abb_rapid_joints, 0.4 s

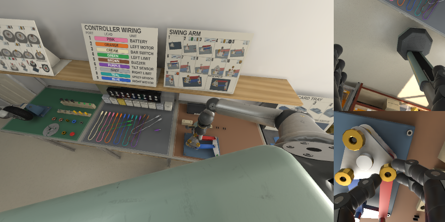R joints 37 57 -68 109 -73 -33 138, 371 -291 889, 0 0 -100, 99 -13 0, 20, tips 0 -21 145, 23 12 146, 0 18 146, -23 88 141. L joints 9 139 5 117 -77 50 -148, 361 428 1402, 0 0 -100, 0 -100 0, 126, tips 0 76 145, 23 -74 147, 0 -74 147, -23 -74 147. Torso joints 923. Base. Head -13 56. Camera 122 -16 1638, 54 -13 -83, -22 -97 0
T_ROB_R: MoveAbsJ [36.6,57.1,-68.2,108.5,-73.2,-32.8,138.0], vmax, fine, tool0;
T_ROB_R: g_MoveTo 20.4;
T_ROB_R: Set_thumb [0.0,-20.5,145.1];
T_ROB_R: Set_index [23.0,12.3,146.1];
T_ROB_R: Set_middle [0.0,17.5,146.2];
T_ROB_R: Set_ring [-23.0,88.3,140.5];
T_ROB_L: MoveAbsJ [9.2,138.8,5.5,117.2,-77.2,49.6,-148.5], vmax, fine, tool0;
T_ROB_L: g_MoveTo 126.1;
T_ROB_L: Set_thumb [0.0,75.7,144.9];
T_ROB_L: Set_index [23.0,-74.0,146.6];
T_ROB_L: Set_middle [0.0,-74.0,146.5];
T_ROB_L: Set_ring [-23.0,-74.0,146.5];
Set_torso [922.9];
Set_base [0.0,0.0,0.0];
Set_head [-13.0,55.9];

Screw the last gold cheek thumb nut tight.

T_ROB_R: MoveAbsJ [40.0,57.0,-71.9,107.7,-71.8,-31.2,89.4], vmax, fine, tool0;
T_ROB_R: g_MoveTo 28.6;
T_ROB_R: Set_thumb [0.0,-25.2,144.3];
T_ROB_R: Set_index [23.0,22.4,146.1];
T_ROB_R: Set_middle [0.0,21.0,146.1];
T_ROB_R: Set_ring [-23.0,94.8,136.2];
T_ROB_L: MoveAbsJ [9.2,138.8,5.4,117.3,-77.2,49.6,-148.5], vmax, fine, tool0;
Set_base [-0.1,0.2,0.0];
Set_head [-12.9,55.9];
